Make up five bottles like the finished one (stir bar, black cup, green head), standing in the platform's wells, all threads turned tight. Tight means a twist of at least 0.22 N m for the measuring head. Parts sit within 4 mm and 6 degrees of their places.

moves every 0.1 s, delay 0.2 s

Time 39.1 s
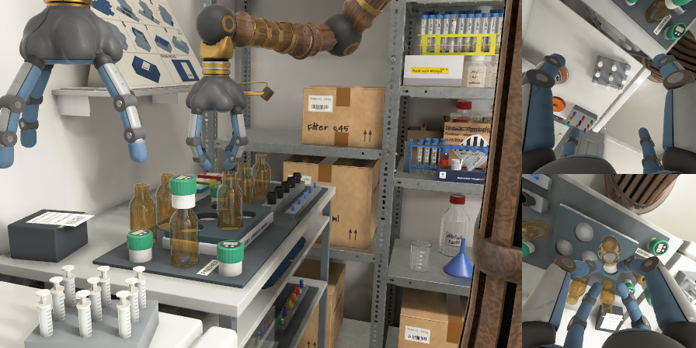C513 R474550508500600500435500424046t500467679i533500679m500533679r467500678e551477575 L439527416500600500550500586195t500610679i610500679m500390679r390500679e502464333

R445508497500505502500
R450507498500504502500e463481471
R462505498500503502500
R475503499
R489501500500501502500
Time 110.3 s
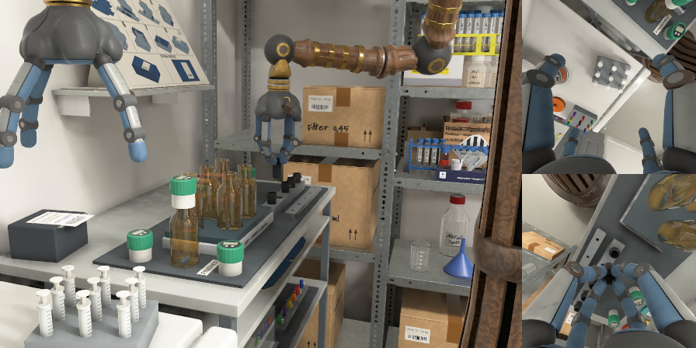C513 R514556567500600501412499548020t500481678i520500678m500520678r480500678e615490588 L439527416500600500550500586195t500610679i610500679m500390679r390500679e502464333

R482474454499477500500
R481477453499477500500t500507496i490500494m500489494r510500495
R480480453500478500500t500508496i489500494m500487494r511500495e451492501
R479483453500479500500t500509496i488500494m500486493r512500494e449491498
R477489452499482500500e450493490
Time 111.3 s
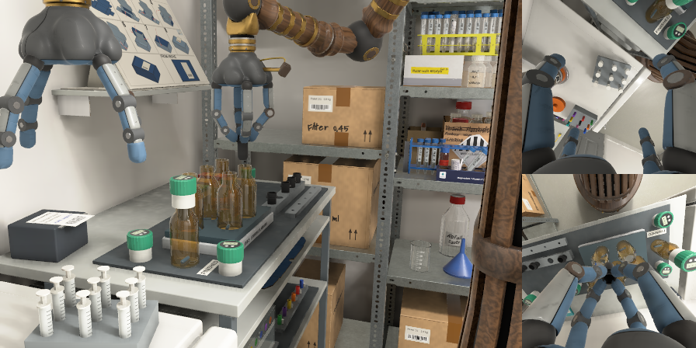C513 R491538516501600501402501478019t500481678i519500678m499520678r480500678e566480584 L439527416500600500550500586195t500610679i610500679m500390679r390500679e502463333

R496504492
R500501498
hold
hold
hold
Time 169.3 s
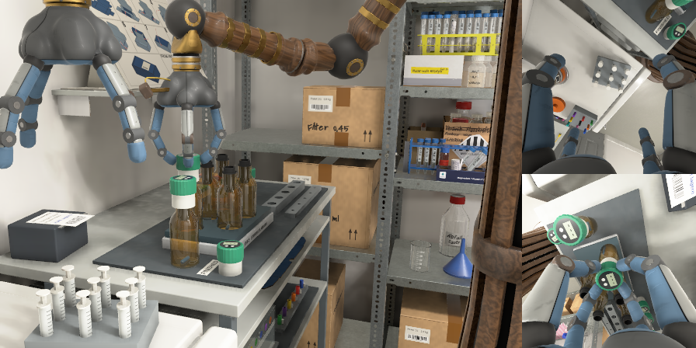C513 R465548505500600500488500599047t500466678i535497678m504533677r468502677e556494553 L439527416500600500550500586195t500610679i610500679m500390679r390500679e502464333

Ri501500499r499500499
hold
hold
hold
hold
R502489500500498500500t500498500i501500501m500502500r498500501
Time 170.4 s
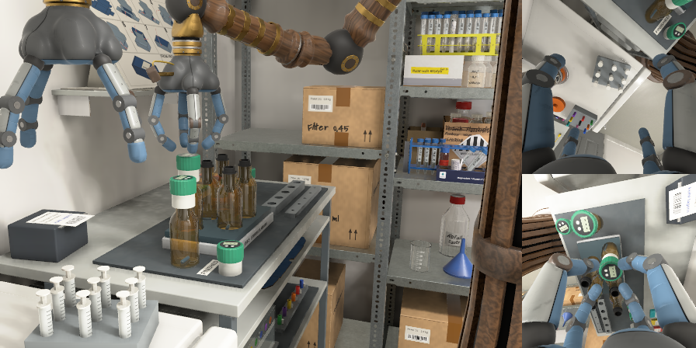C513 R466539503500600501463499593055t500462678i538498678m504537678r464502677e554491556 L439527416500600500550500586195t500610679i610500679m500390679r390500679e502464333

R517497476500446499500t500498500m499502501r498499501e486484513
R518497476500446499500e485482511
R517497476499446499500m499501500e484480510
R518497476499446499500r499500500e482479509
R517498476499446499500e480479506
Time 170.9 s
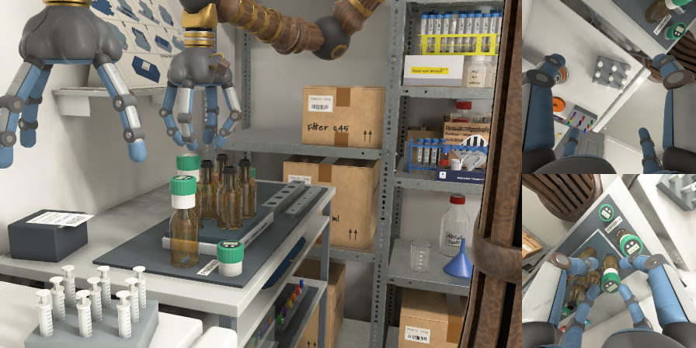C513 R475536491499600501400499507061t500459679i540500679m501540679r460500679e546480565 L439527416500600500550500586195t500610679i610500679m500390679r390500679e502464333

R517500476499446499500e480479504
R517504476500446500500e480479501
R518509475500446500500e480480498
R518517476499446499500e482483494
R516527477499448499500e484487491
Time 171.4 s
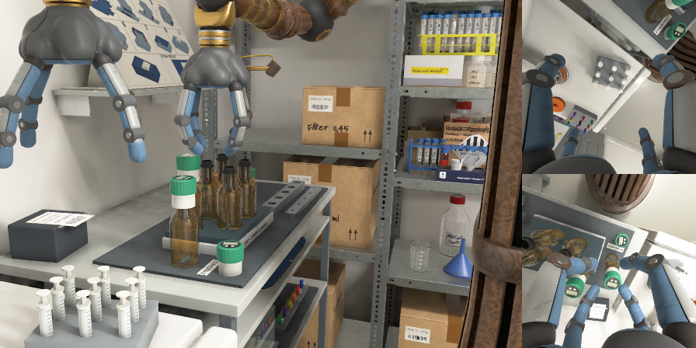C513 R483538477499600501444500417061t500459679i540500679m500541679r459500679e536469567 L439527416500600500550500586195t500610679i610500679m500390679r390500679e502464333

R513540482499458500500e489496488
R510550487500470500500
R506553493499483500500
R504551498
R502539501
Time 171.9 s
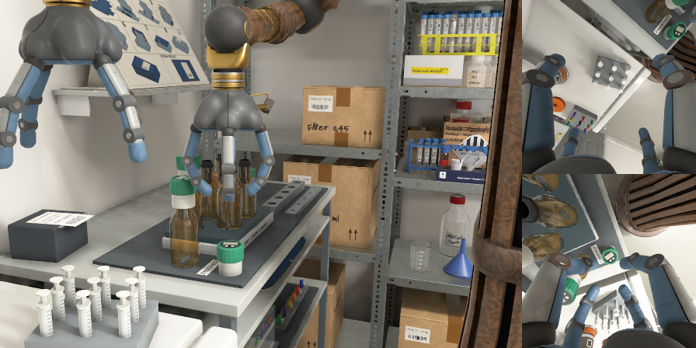C513 R489561468501600500510500400061t500459679i540500679m500541679r459500679e531468561 L439527416500600500550500586195t500610679i610500679m500390679r390500679e502464333

R502525501500501501500e504508493
R501512501e500502496
R501504500
hold
hold
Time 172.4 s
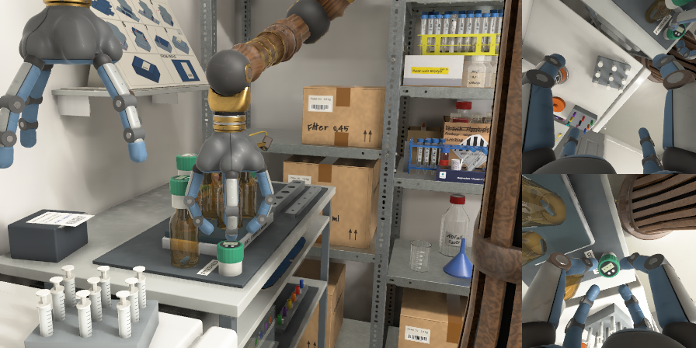C513 R489574468500600500510500400061t500459679i540500679m500541679r459500679e533473558 L439527416500600500550500586195t500610679i610500679m500390679r390500679e502464333

hold
R502510501
R502520501t500502500i497500500m500498500r503500500
R502523500t500508500i491500500m500492500r508500500
R501520500t500511500i488500500m500489500r512500500
R501511500t500511500i487500500m500488500r512500500
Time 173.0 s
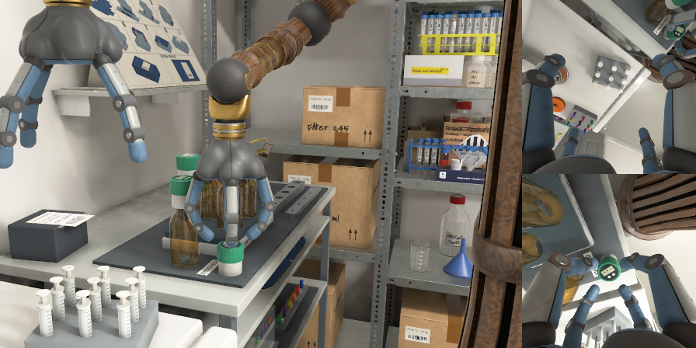C513 R489580468500600500510500400059t500460679i539500679m500540679r461500679e535476555 L439527416500600500550500586195t500610679i610500679m500390679r390500679e502464333

R501503501t500501500i499500500m500493500r502500500
Rt500506496i488500494m500490495r511500494
Rt500514492i477500487m500480488r522500488
Rt500521489i470501483m500473484r530500483
Rt500519490r529500484
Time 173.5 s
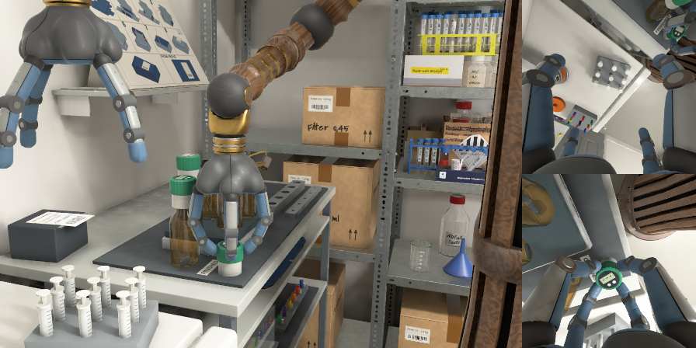C513 R489584468500600500510500400046t500467679i532499680m500532680r467500680e536477554 L439527416500600500550500586195t500610679i610500679m500390679r390500679e502464333

R502497501500499500500r528500485
R502488503500494500500
R501476506500486500500
R501463512500471500500e482468520
R502452517500457500500e477454527
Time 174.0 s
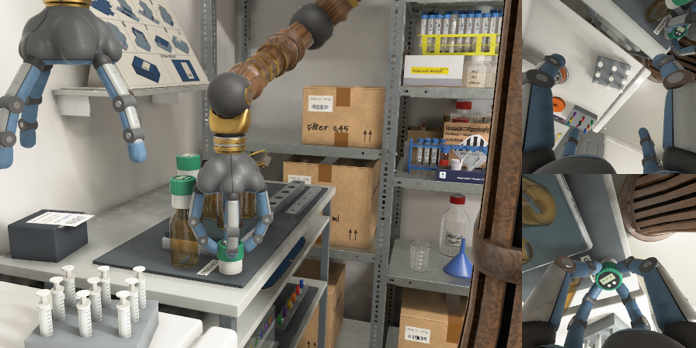C513 R489582469500600500513500401043t500468678i531500679m500532678r468500678e535476555 L439527416500600500550500586195t500610679i610500679m500390679r390500679e502464333

R502446521500450500500e477446529
R502446523500447499500e480443528
R501450526500449499500e484444525
R500455527500451499500e489447524
R500461530500453499500e494450523
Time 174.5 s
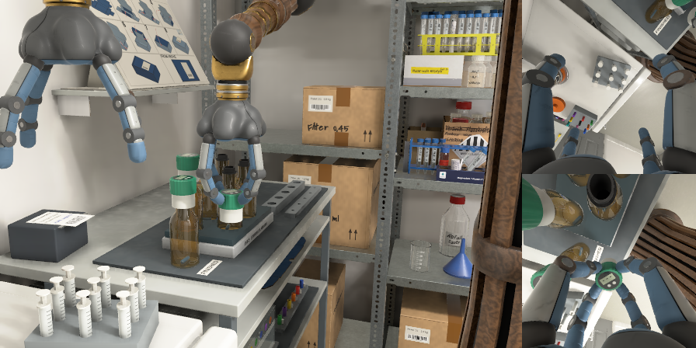C513 R489555479499600500585501447043t500468678i531500679m500532678r468500678e524446573 L439527416500600500550500586195t500610679i610500679m500390679r390500679e502464333

R498466534501456499500
R497471535500457499500
R498483534500458499500
R498493533500459500500e506473515
R498499528500463500500e504479510
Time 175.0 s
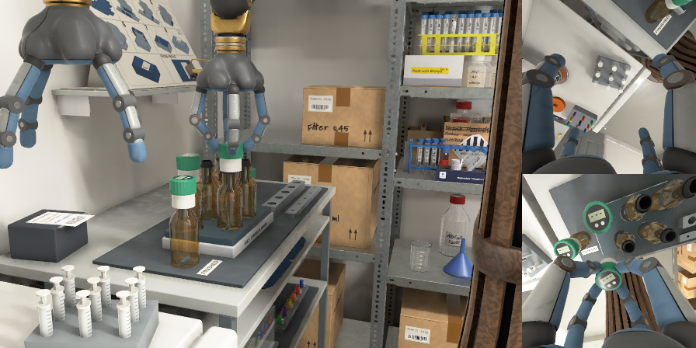C513 R488537497500600500595500530043t500468678i531500679m500532678r468500678e525422586 L439527416500600500550500586195t500610679i610500679m500390679r390500679e502464333

R499504523500470500500e503488506
R500506514500481500500
R500502507500491500500
R501500502
R502499501
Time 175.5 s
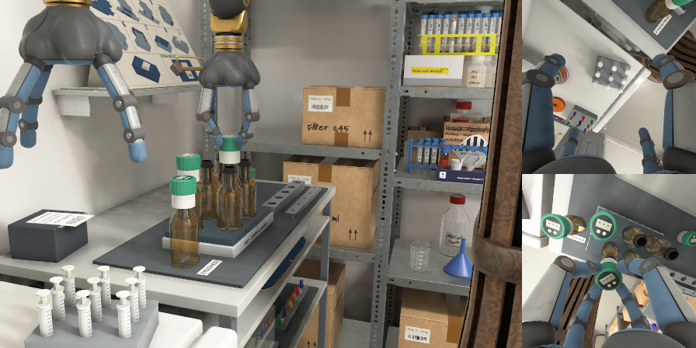C513 R487538508500600500566500575043t500468678i531500679m500532678r468500678e527416590 L439527416500600500550500586195t500610679i610500679m500390679r390500679e502464333

hold
hold
R502501500
R502508500
R502515500t500518491i471499484
R502517500
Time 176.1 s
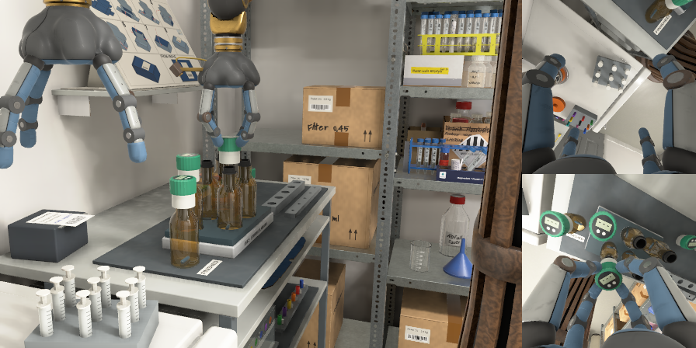C513 R487539509500600500566500575043t500468678i531500679m500532678r468500678e527417590 L439527416500600500550500586195t500610679i610500679m500390679r390500679e502464333

R502516501500503500500
R502510501500521500500
R502504500500540501500e507519502
R502504501501549501500e509522503
R502504501500551500500e512526504
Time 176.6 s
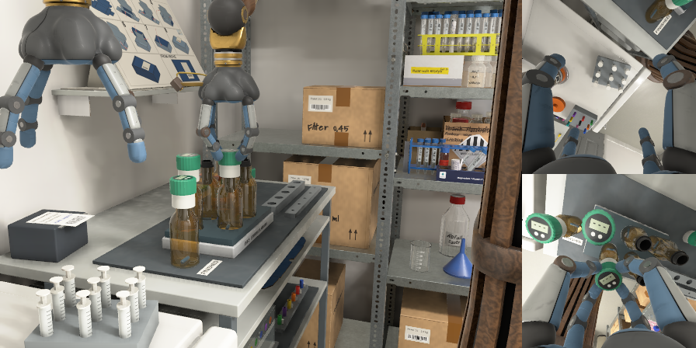C513 R487546508501600500580500560043t500468678i531499678m500531678r468500678e528425590 L439527416500600500550500586195t500610679i610500679m500390679r390500679e502464333

R501504501500551500500e513526504
R501504501500551500500e512526502
R502504501500551500500e513527502
R502504501500551500500e514528501
R501504501500551500500e514528499
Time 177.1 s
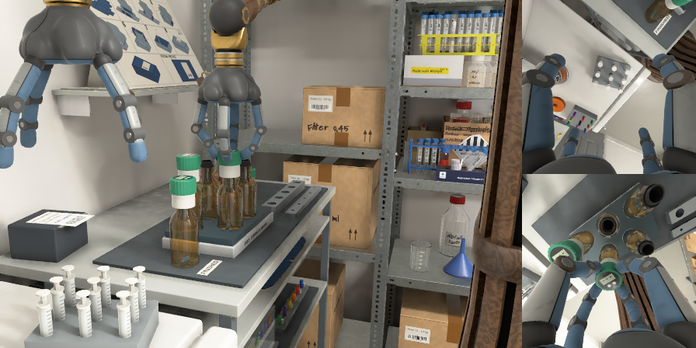C513 R487546509500600500598500479043t500468678i531499678m500531678r468500678e534434592 L439527416500600500550500586195t500610679i610500679m500390679r390500679e502464333

R502504501500551500500
R502504501500551500500r528498485
R502504501500552500500
R501504501500553500500e516531493
R501504501501554500500e516530492
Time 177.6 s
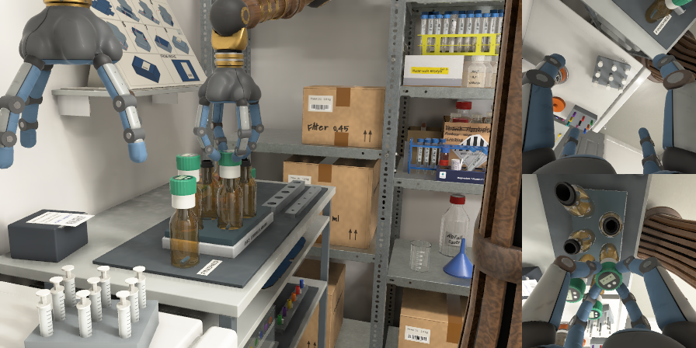C513 R487546509500600499539499408043t500468678i531499678m500531678r468500678e543449593 L439527416500600500550500586195t500610679i610500679m500390679r390500679e502464333

R501504501501554500500e518532490
R502504501500553500500e519533488
R502504501500553501500e520533487
R501504501501554501500e520534484
R501504501501556500500e520535480
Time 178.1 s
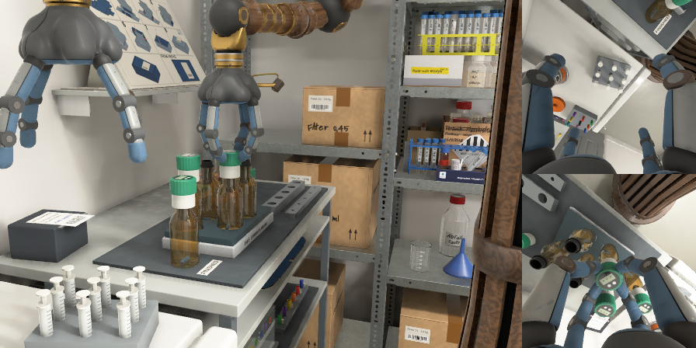C513 R487546509500600500435500424043t500468678i531499678m500531678r468500678e555469588 L439527416500600500550500586195t500610679i610500679m500390679r390500679e502464333

R501504502500556500500e521534478
R501504501500556501500e521533475
R502504501501557501500e521533472
R502504501501556500500t500516492i474500486m500477488r525499487e520532469
R501504502501556500500t500507497i488500495m500489495r512499495e519529467
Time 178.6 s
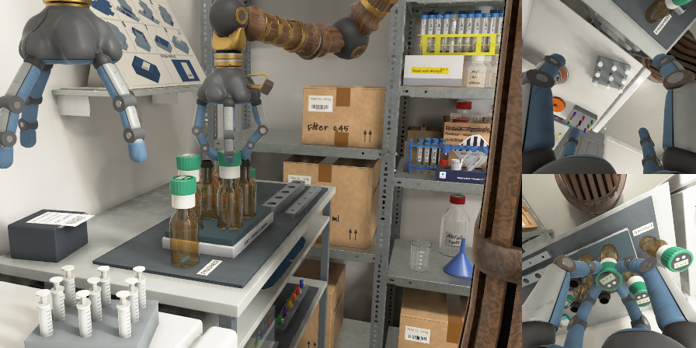C513 R487546508500600500402500518043t500468678i531499678m500531678r468500678e566487576 L439527416500600500550500586195t500610679i610500679m500390679r390500679e502464333

R502504502501556500500t500499500i499500500m500500501r500500501e518527465
R502503501501556500500i501500500m500501500r499500500e517525464
R502502501501556501500t500499500i501501500m500502500r498500500
R502501501501540501500t500499499i501501499m500502499r498500499e509514475
R502498501t500497500i503501500m499503500r497500500
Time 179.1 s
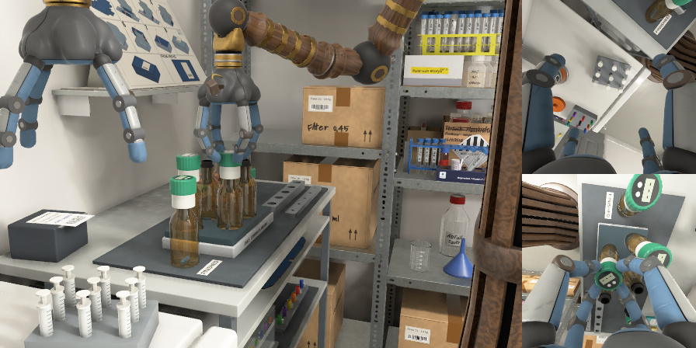C513 R487547508501600499466501594047t500466678i533498679m501533678r466500679e576501557 L439527416500600500550500586195t500610679i610500679m500390679r390500679e502464333

R501496501501486500500t500497500i503500500m499503500r497500500
R501496501500460500500e486483526
R501496501500447500500i503500500m500502500r498500500e482476536
R502497501500444500500t500499501i502501500m500502501e480473537
R502497500500443500500
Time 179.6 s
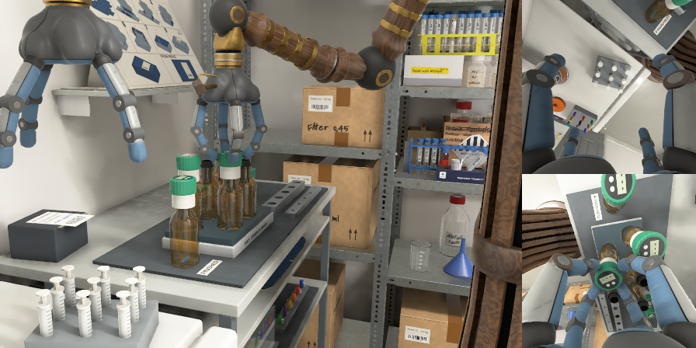C513 R487546509500600500453500589054t500463678i537499679m500537678r463500679e572497564 L439527416500600500550500586195t500610679i610500679m500390679r390500679e502463333

R502498500499443500500e479470533
R502499500499443499500
R501499501499444499500
R501498501499445500500e478465524
R502499501499445500500
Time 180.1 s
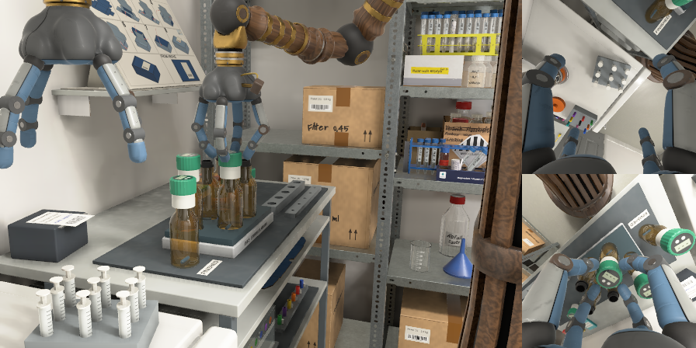C513 R487545509500600501400500500057t500462679i538500679m500538679r462500679e562481581 L439527416500600500550500586195t500610679i610500679m500390679r390500679e502464333

R502499500499446500500
R501499500500446500500
R501499501500447500500e478466512
R501499501500448500500
R501499500499449500500
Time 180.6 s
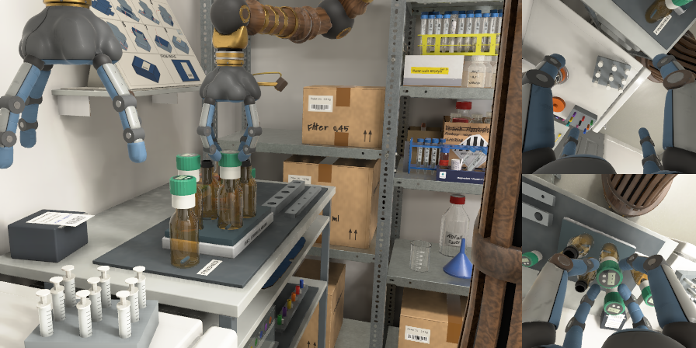C513 R487545509499600500449500414057t500462679i538500679m500538679r462500679e551462591 L439527416500600500550500586195t500610679i610500679m500390679r390500679e502464333

R502499500499449499500
R502499501500448500500e481470503
R501498501500448500500
R501499500500449500500
R502500500500449500500
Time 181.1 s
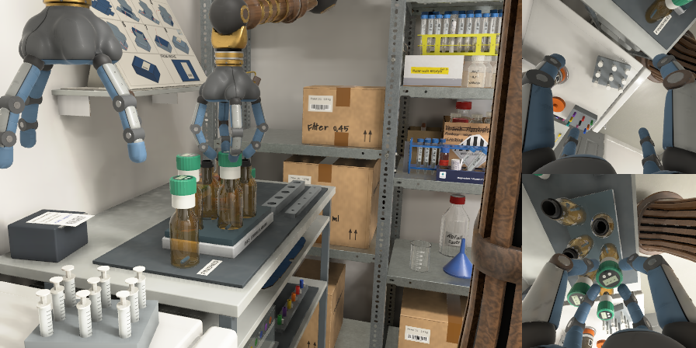C513 R487545509500600500535500406057t500462679i538500679m500538679r462500679e543449593 L439527416500600500550500586195t500610679i610500679m500390679r390500679e502464333

R502500500500449500500e484474497
R501500500499449500500
R502501501499450500500
R502501501500457500500t500505500i495500500m500495500r504500500
R502500501500471500500t500511500i489500500m500489500r510500500
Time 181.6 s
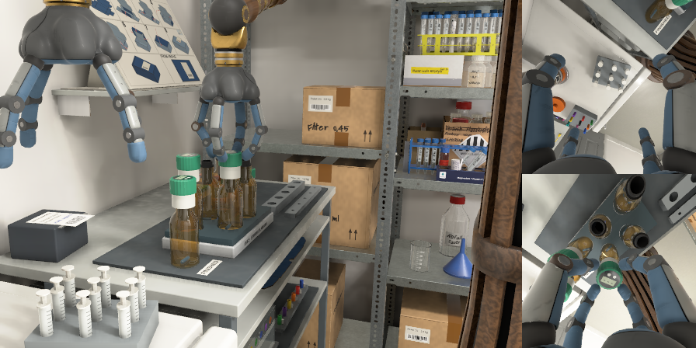C513 R487546509500600500599500486057t500462679i538500679m500538679r462500679e533433592 L439527416500600500550500586195t500610679i610500679m500390679r390500679e502464333

R502501500500484500500t500512500i488500500m500487500r511500500e493491496
R501502500t500502498i496500498m500496498r503500498
R502503500500499500500t500509494i487500492m500485491r513500492
Rt500516490i477499486m501475485r524500486
R501502501t500519490i473500485m500472484r527500486
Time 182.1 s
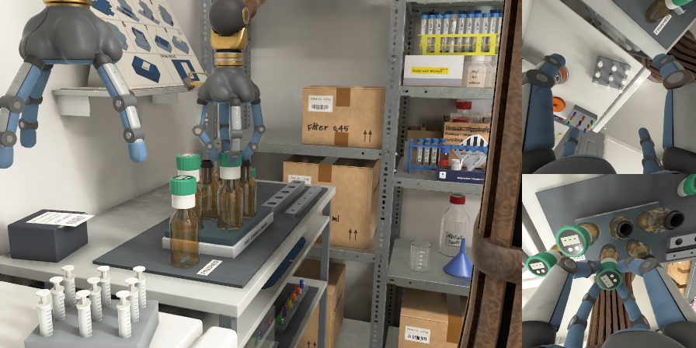C513 R487546509500600500597500525046t500468679i532500679m500533680r466500679e530428591 L439527416500600500550500586195t500610679i610500679m500390679r390500679e502464333

Ri474500487m500473486
Ri475500487
R502501500500504500500
R502502500500522500500
R502503501500541500500
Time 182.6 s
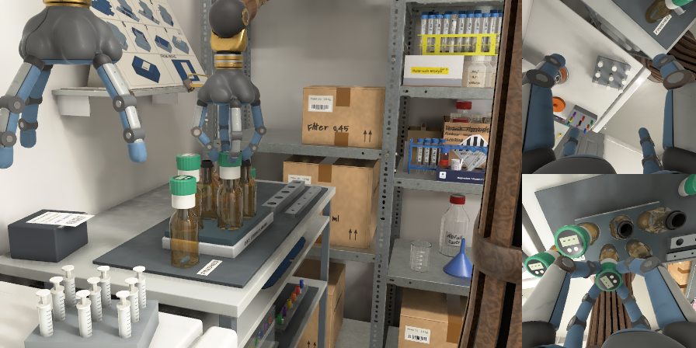C513 R487547509500600500597500525043t500469678i531500678m500532678r468500677e530429591 L439527416500600500550500586195t500610679i610500679m500390679r390500679e502464333

R502503501500550500500
R502503501500552500500
R501503501500552500500e514527500
R501503500500552500500
R501503500500552500500
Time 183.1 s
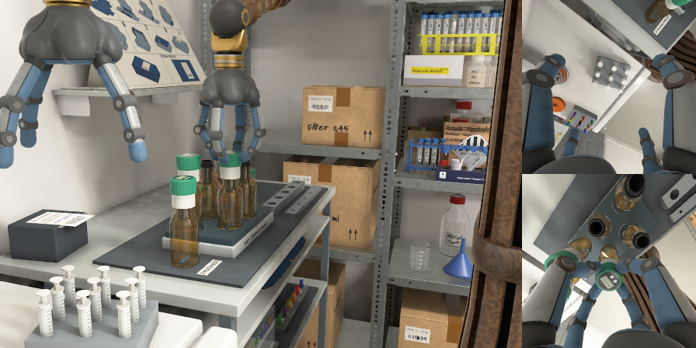C513 R487547509500600500590500457043t500469678i531500678m500532678r468500677e537439593 L439527416500600500550500586195t500610679i610500679m500390679r390500679e502464333

R502503500500553500500
R501503501500553500500e516530495
R501503501500554500500
R501503501500554500500
R501503500501554500500e518532489
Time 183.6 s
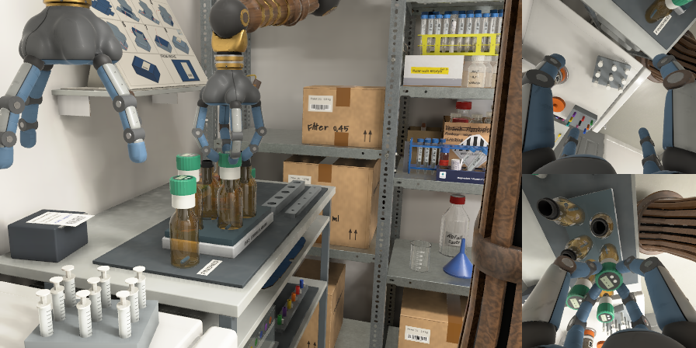C513 R487547509500600499505499400043t500469678i531500678m500532678r468500677e548457592 L439527416500600500550500586195t500610679i610500679m500390679r390500679e502464333

R501503501501554500500
R501503501500555501500
R502503501500556501500e521534483
R502503501500557500500
R501503501501557500500
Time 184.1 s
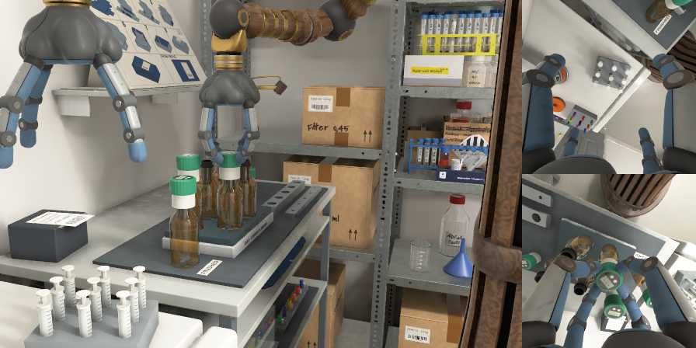C513 R487547508500600499418500443043t500469678i531500678m500532678r468500677e559475585 L439527416500600500550500586195t500610679i610500679m500390679r390500679e502464333

R501503502501557500500e520532473
R501503501501558500500
R501503501500559500500t500511495i484501493m499483492r516499493e520531467
R502503501501560501500t500502499i497500499m500497499r503500499
R502503502501560501500t500499500i501500500m500501500r499500500e518527463
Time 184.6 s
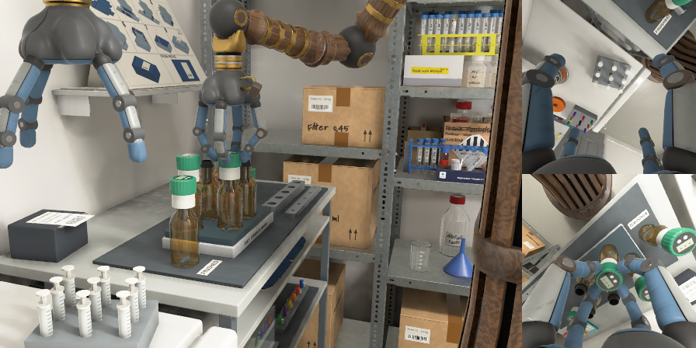C513 R487547508501600500410501544043t500469678i531500678m500532678r468500677e570492570 L439527416500600500550500586195t500610679i610500679m500390679r390500679e502464333

R502502501501560500500t500499500i501500500m500501500r499500500
R502500501501550500500t500499500i501500500m500502500r498500500e511517468
R502499501501528500500t500498500i502500500m500502500r498500500
R502497501501500501500t500497500m500502500r498500500
R502496501500471501500e490489520
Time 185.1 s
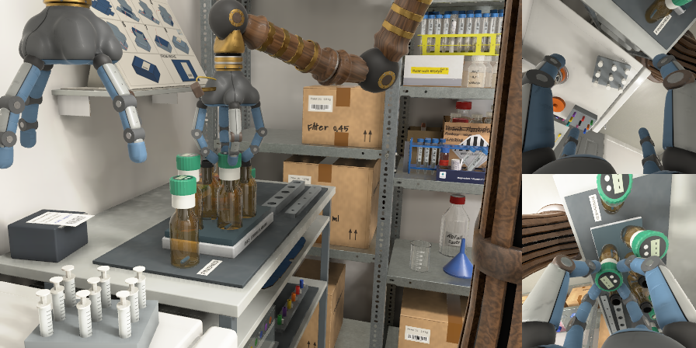C513 R487547508501600500488500599049t500466678i534499678m501535678r465500678e577503553 L439527416500600500550500586195t500610679i610500679m500390679r390500679e502464333

R502496501500452500500i502501500m500502500e484480533
R501497502500446500500t500499500i503501500r499500500e481475536
R501498501500445500500t500498501m500502501r498500501
R502498500500445500500e479472534
R502498500499445499500i501500501
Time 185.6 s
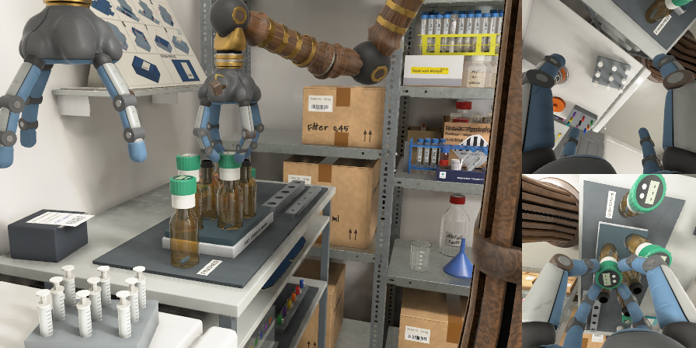C513 R487546509500600501428499569054t500463678i537500678m501537678r463500678e571493569 L439527416500600500550500586195t500610679i610500679m500390679r390500679e502464333

R501498501499445499500
R501499501499446500500e478467526
R502499500499446500500r499500500
R502499501500445499500
R501499500500445499500e478466516
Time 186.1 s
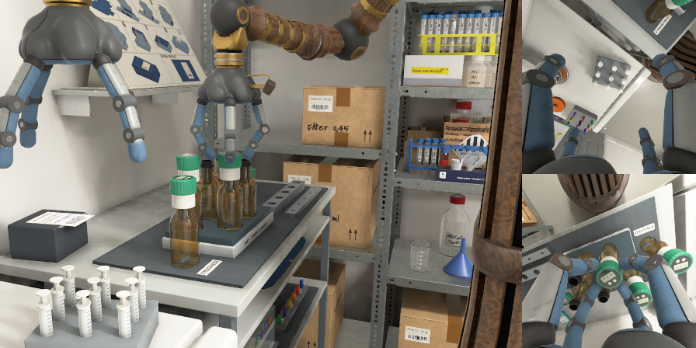C513 R487546509499600501404500472057t500462679i539500679m501538679r462500679e559476584 L439527416500600500550500586195t500610679i610500679m500390679r390500679e502464333

R501499500499446500500
R501499501499447500500
R502499501500448500500e480468510
R502499500500448500500
R501499500500448500500
